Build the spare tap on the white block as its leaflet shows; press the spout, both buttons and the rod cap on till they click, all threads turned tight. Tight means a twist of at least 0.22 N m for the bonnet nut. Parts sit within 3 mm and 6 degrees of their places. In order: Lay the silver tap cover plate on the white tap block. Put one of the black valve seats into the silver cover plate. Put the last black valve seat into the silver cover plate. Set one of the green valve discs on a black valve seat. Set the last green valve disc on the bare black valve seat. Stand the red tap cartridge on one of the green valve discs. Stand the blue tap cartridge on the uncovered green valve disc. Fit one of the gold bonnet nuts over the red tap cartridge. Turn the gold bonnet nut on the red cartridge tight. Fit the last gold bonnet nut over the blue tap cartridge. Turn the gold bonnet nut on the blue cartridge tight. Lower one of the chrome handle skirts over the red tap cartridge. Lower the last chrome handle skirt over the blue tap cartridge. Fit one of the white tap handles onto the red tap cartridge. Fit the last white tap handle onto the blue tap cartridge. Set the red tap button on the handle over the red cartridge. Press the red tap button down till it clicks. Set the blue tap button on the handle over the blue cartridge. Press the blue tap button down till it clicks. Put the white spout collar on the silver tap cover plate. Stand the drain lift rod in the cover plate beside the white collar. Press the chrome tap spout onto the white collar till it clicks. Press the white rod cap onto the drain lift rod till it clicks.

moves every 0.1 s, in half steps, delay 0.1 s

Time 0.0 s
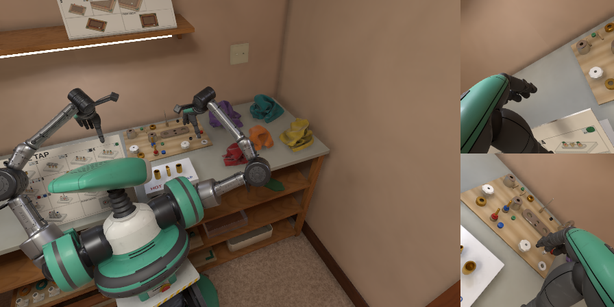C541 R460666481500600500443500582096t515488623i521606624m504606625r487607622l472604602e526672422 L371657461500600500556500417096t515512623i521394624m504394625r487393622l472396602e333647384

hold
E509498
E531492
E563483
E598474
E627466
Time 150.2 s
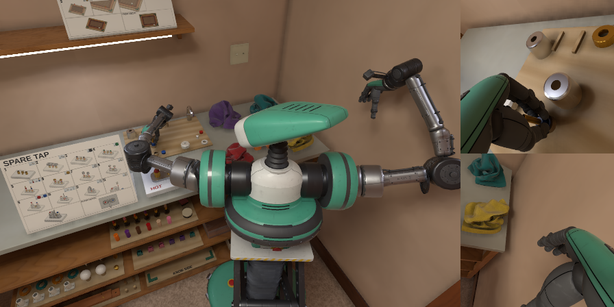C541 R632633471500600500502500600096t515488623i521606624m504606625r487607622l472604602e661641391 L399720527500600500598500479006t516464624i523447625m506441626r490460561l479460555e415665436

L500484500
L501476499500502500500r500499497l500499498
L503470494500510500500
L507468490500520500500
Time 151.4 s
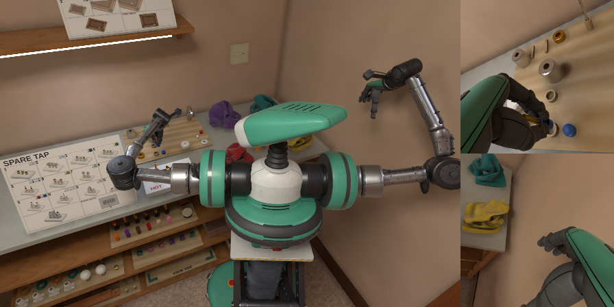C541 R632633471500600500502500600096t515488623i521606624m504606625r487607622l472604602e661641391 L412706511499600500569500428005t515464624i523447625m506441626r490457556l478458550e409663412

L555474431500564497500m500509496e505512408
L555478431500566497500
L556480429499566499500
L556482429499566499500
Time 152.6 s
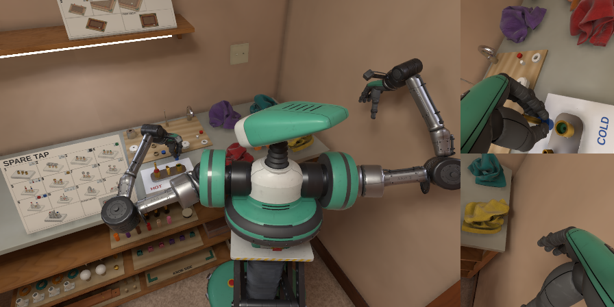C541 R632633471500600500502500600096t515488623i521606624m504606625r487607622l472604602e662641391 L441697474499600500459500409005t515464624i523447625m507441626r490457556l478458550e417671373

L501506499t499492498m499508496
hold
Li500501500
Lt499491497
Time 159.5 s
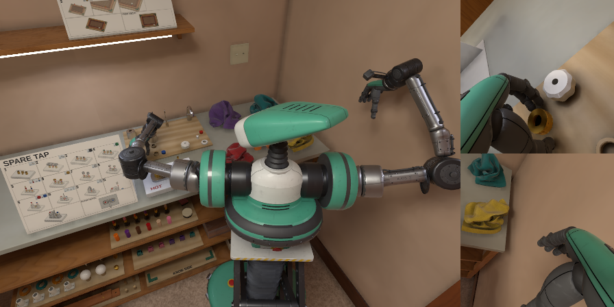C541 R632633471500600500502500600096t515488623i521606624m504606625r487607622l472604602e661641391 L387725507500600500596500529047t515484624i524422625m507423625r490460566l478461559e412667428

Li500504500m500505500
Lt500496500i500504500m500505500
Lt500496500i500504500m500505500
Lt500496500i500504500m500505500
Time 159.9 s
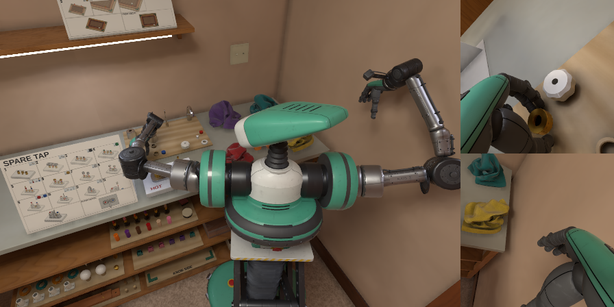C541 R632633471500600500502500600096t515488623i521606624m504606625r487607622l472604602e661641391 L387725507500600500596500529037t515480624i524428625m507429625r490460566l478461559e412667428

Lt500496500i500504500m500505500
Lt500499500i500504500m500501500
Li500504501
L500502500i500504501
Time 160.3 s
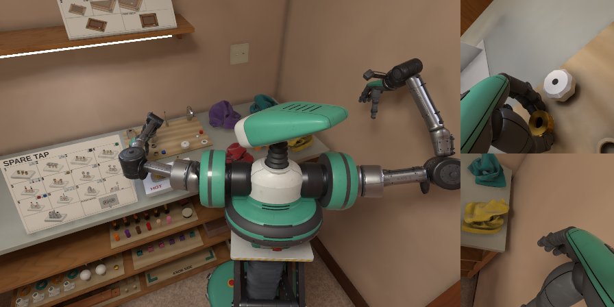C541 R632633471500600500502500600096t515488623i521606624m504606625r487607622l472604602e661641391 L387725507500600500596500529032t515479625i524432625m507432626r490460566l478461559e412667428

Li500505500
Lt500492499i500503499m500504499
Lt501480495i499508497m499509497r500500498l500499498
Lt503470491i498512496m499514495r500500497l501500497
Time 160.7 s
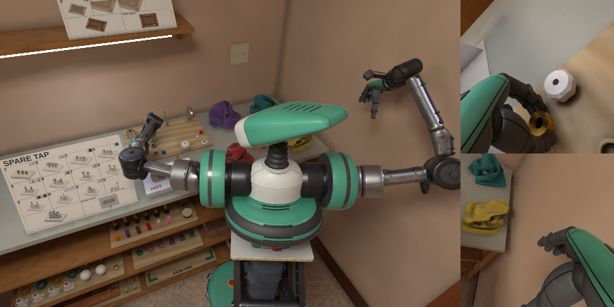C541 R632633471500600500502500600096t515488623i521606624m504606625r487607622l472604602e661641391 L387725507500600500596500529031t515479625i524434626m506432625r490460566l478461559e412667428

Lt503469490i498513495m499514494l501499497
Lt503469490i498515495m500515494r500500497l501499497
L500500500t503470490r500500497
L500496500l500500498
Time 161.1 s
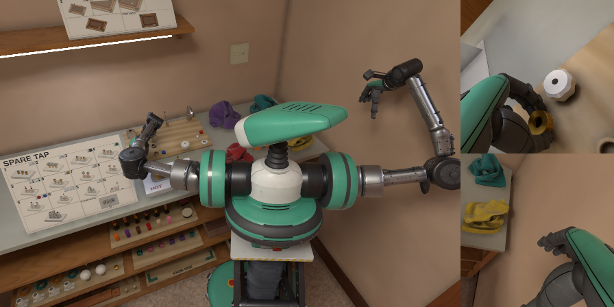C541 R632633471500600500502500600096t515488623i521606624m504606625r487607622l472604602e661641391 L387725507500600500596500529027t515476624i524435625m506433625r490460562l479460556e412667428

L500490500r500500497l500500498
L500480500
L503470500500504500500r500499497l500499498
L507462501500508500500
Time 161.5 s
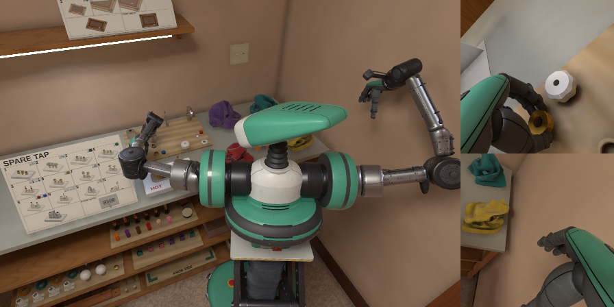C541 R632633471500600500502500600096t515488623i521606624m504606625r487607622l472604602e661641391 L387722507500600500596500529027t515476624i525435625m506433625r490460559l479460553e412666428

L521460500500514500500
L537462501500518500500r500499498l500499498
L554464503500522500500
L567464504500524500500
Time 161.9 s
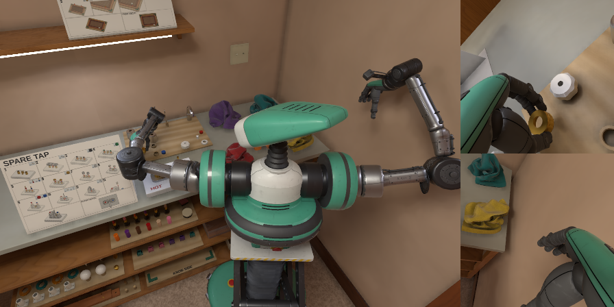C541 R632633471500600500502500600096t515488623i521606624m504606625r487607622l472604602e661641391 L391716507500600500598500520027t515476624i525435625m506433625r490459557l478459552e411665426

L577462505500528500500r499498499
L585458504500532500500
L594456507499534499500e499490501
L601452508499536499500e502486510
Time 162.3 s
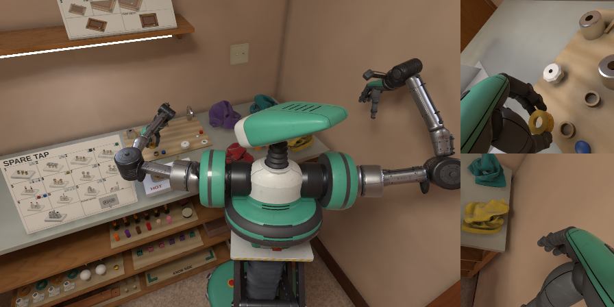C541 R632633471500600500502500600096t515488623i521606624m504606625r487607622l472604602e661641391 L408707508499600501600501498027t515476624i525435625m506433625r490457556l478458551e411664424

L604452508499538499500
L605454506500540500500
L607456507500540500500
L607458507499538499500
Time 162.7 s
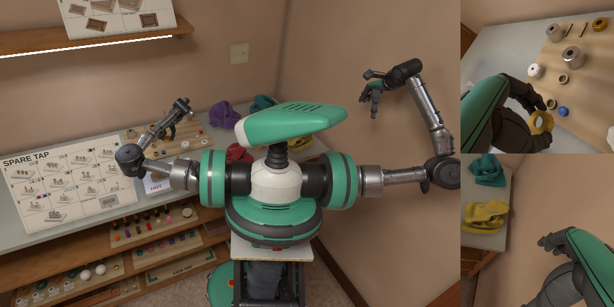C541 R632633471500600500502500600096t515488623i521606624m504606625r487607622l472604602e661641391 L427698509499600500597501475027t515476624i525435625m506433625r490457556l478458550e412662427

L607460507499538499500
L608462509500538497500
L602464506501536499500e519482542
L589468505500532500500
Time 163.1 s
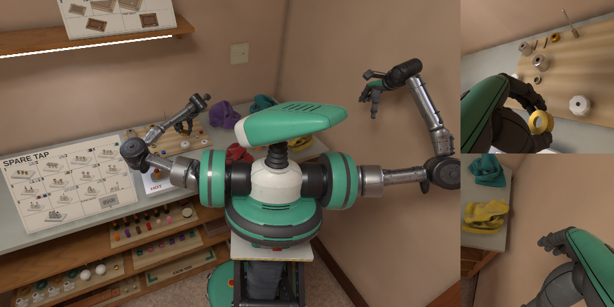C541 R632633471500600500502500600096t515488623i521606624m504606625r487607622l472604602e661641391 L449690511499600500586501450027t515476624i525435625m506433625r490457556l478458550e415661435

L574474505499528499500
L560482506499522499500
L541492502501516499500
L523500502501510499500
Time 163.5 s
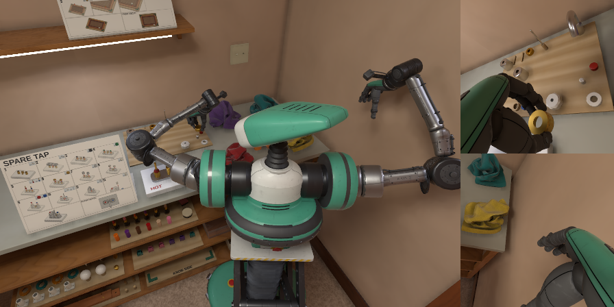C541 R632633471500600500502500600096t515488623i521606624m504606625r487607622l472604602e661641391 L466685512499600500574500432027t515476624i525435625m506433625r490457556l478458550e419658443

L508506500
hold
L500502500500500500500
L500498500
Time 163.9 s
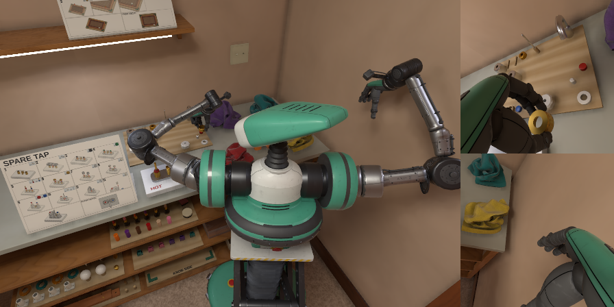C541 R632633471500600500502500600096t515488623i521606624m504606625r487607622l472604602e661641391 L468686512500600500571500430027t515476624i525435625m506433625r490457556l478458550e419658443

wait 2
B500500501
B499501509
B497503523
B495505540
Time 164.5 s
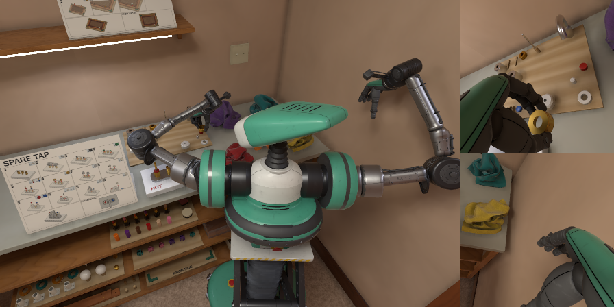C541 R631634473500600500501500600096t515488623i521606624m504606625r487607622l472604602e661641394 L466685510500600500573500431027t515476624i525435625m506433625r490457556l478458550e417658440

B493507554
B491508565
B490509572
B490509574
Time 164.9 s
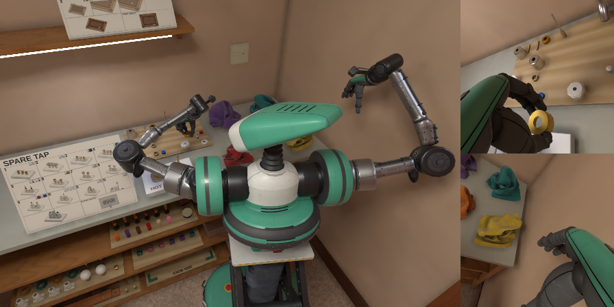C541 R613633483500600500485500599096t515488623i521606624m504606625r487607622l472604602e655641412 L445686495500600500583500444027t515476624i525435625m506433625r490457556l478458550e408658415

B491508572
B492507564
B494506553
B495505539
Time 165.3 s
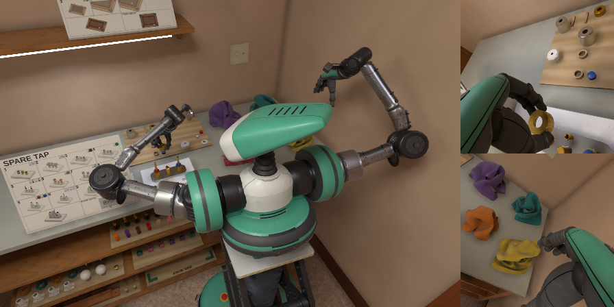C541 R591633493500600500466500594096t515488623i521606624m504606625r487607622l472604602e646641430 L423686471500600500592500460027t515476624i525435625m506433625r490457556l478458550e402658388

B497503523
Lt504470490i497515495
hold
hold
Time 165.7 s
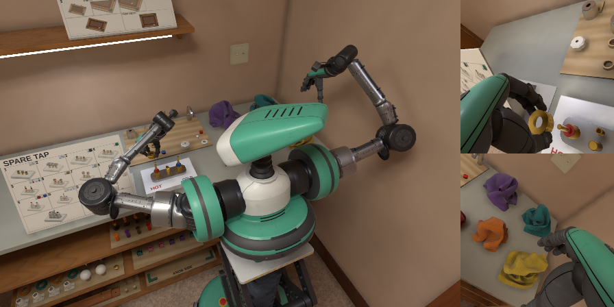C541 R584633494500600500461500592096t515488623i521606624m504606625r487607622l472604602e644641434 L418686463500600501594500466027t515476624i525435625m506433625r490457556l478458550e402658381

hold
hold
hold
E491500
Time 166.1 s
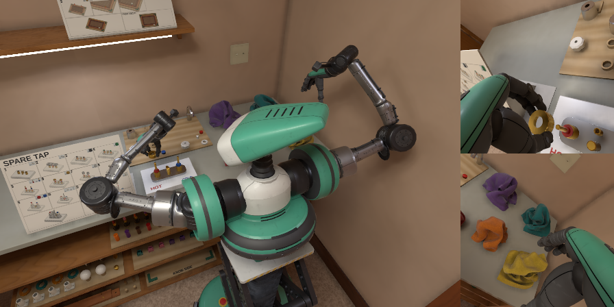C541 R584633495500600500461500592096t515488623i521606624m504606625r487607622l472604602e644641433 L418686464500600500594500466027t516476624i524435625m506433625r490457556l478458550e402658382

E468498
E435495
E404493
E387492
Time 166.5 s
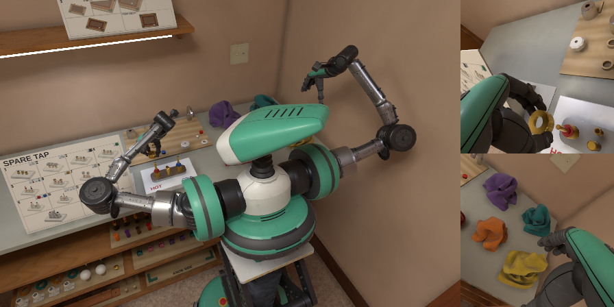C541 R584633495500600500461500592096t515488623i521606624m504606625r487607622l472604602e644641433 L418686464500600500594500466027t516476624i524435625m506433625r490457556l478458550e402658382

E391492
E416494
hold
hold
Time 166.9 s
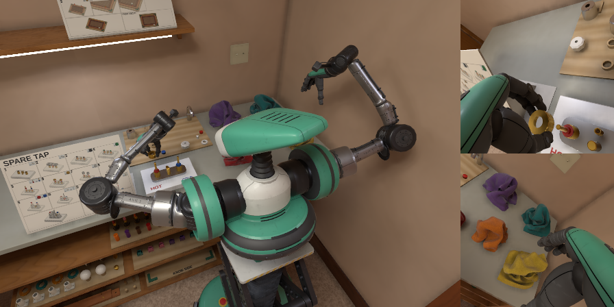C541 R584633495500600500461500592096t515488623i521606624m504606625r487607622l472604602e644641433 L418686464500600500594500466027t516476624i524435625m506433625r490457556l478458550e402658382

hold
hold
hold
Lt502470490
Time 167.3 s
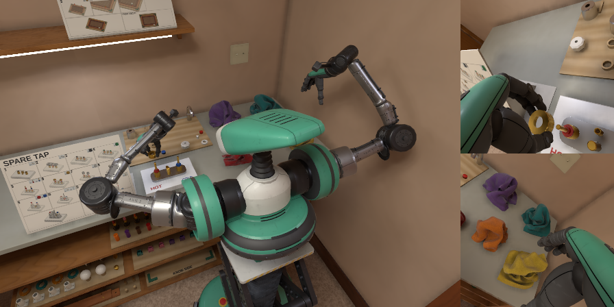C541 R584633495500600500461500592096t515488623i521606624m504606625r487607622l472604602e644641433 L418686464500600500594500466027t516476624i524435625m506433625r490457556l478458550e402658382

hold
L500500500
L500502500500498500500
L500504500500496500500
L499506502500492500500
L499510502500488500500
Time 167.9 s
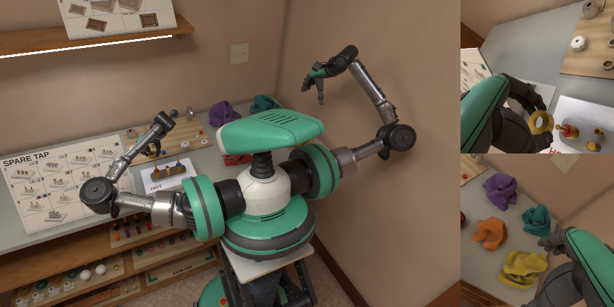C541 R584633495500600500461500592096t515488623i521606624m504606625r487607622l472604602e644641433 L418686464500600500595500468027t516476624i524435625m506433625r490457556l478458550e402658382

L499516502500486500500
L501518503500486500500
L502516501500486500500
L500512500500488500500
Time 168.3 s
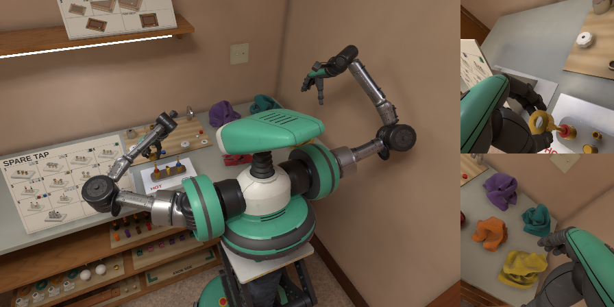C541 R584633495500600500461500592096t515488623i521606624m504606625r487607622l472604602e644641433 L418690464500600501598500478027t516476624i524435625m506433625r490457556l478458550e402659385

L498508499500492500500t501470490m500514495
L500504500500496500500
hold
hold
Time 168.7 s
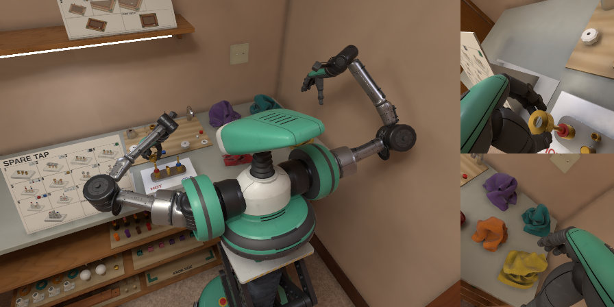C541 R584633495500600500461500592096t515488623i521606624m504606625r487607622l472604602e644641433 L418691464500600500598500482027t515476624i524435625m507433626r490457556l478458550e402660386

hold
L500504500496500502500
L499512502492500502500e503492511
L501528503492500502500e502490508
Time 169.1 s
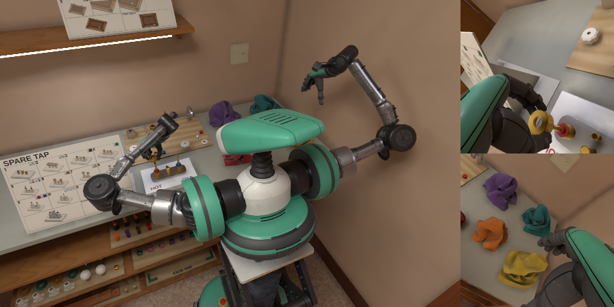C541 R584633495500600500461500592096t515488623i521606624m504606625r487607622l472604602e644641433 L418692464499600498598500482027t515476624i524435625m507433626r490457556l478458550e402659387

L501538503494500501500e501498506
L500546500e500506500
L498546499e500516500
L498540499500500500500e500516500
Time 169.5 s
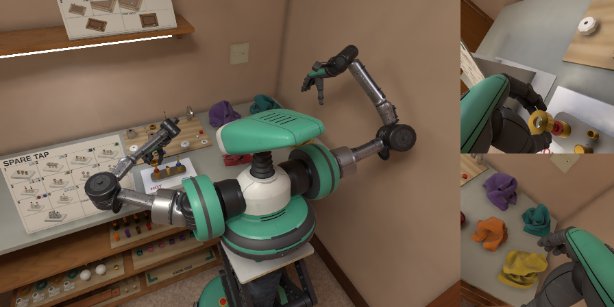C541 R584633495500600500461500592096t515488623i521606624m504606625r487607622l472604602e644641433 L418701465498600495598501482027t515476624i524435625m507433626r490457556l478458550e402660387

L501532498e500510500
L500520500t504470490m499515494
L500512500
L500506500
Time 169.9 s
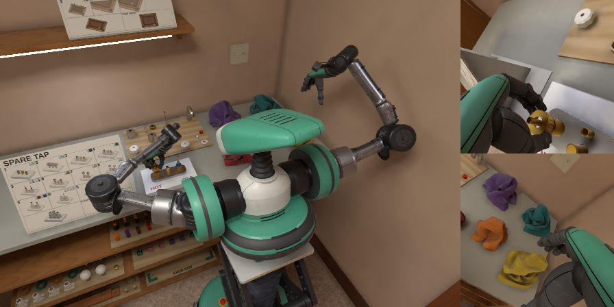C541 R584633495500600500461500592096t515488623i521606624m504606625r487607622l472604602e644641433 L418706465499600495598501482027t515476624i524435625m507433626r490457556l478458550e402661387

hold
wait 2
L501500498
L501504498
L498512499
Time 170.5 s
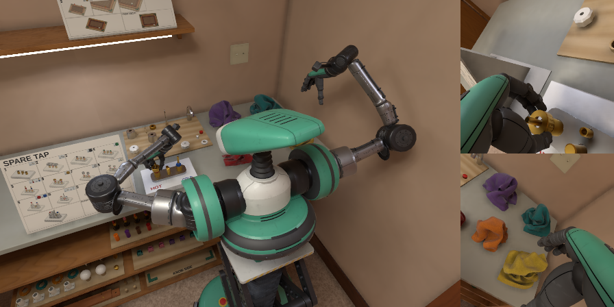C541 R584633495500600500461500592096t515488623i521606624m504606625r487607622l472604602e644641433 L418707465499600495598501482028t515476624i524435625m507433626r490457556l478458550e402662387

L498518499
L500516500
L500510500
L500506500
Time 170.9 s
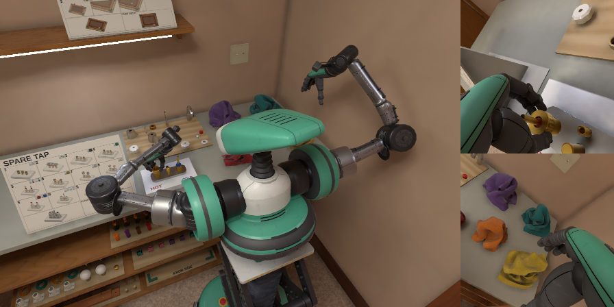C541 R584633495500600500461500592096t515488623i521606624m504606625r487607622l472604602e644641433 L418710465499600495598501482027t515476624i524435625m507433625r490457556l478458550e402663387

hold
hold
hold
L500502500499502502500
L500502500499512502500
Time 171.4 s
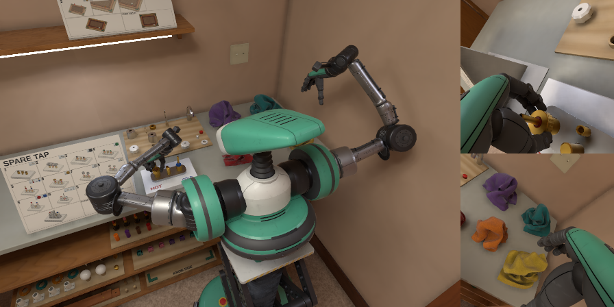C541 R584633495500600500461500592096t515488623i521606624m504606625r487607622l472604602e644641433 L418710465498600495598501482027t515476624i524435625m507433625r490457556l478458550e402663387

L500502500500528500500
L500502500498550499500
L502502501498568499500
L502504501500588500500
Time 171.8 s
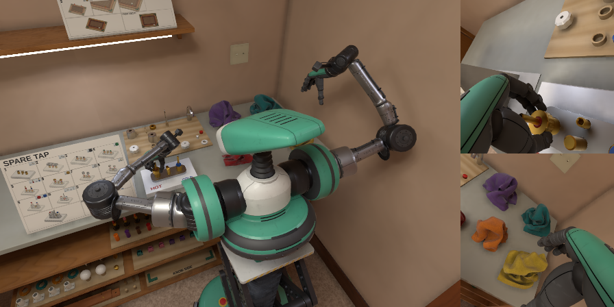C541 R584633495500600500461500592096t515488623i521606624m504606625r487607622l472604602e644641433 L418710465497600495591501459027t516476624i524435625m507433625r490457556l478458550e402663382

L503504499501602498500
L503504499501608498500
L503504499500608500500
L503504499500608500500
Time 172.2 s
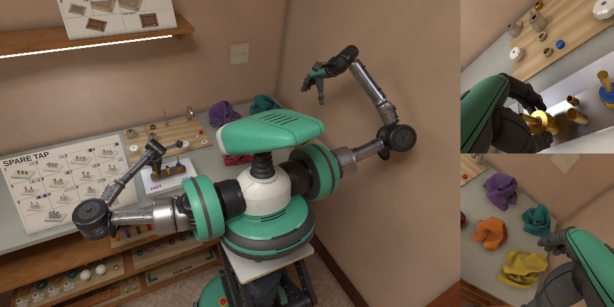C541 R584633494500600500461500592096t515488623i521606624m504606625r487607622l472604602e644641433 L418710465494600498536500407027t516476624i524435625m507433625r490457556l478458550e402664361

L503504499501606498500
L503504499501602498500
L503504499501596498500
L503502499501582498500
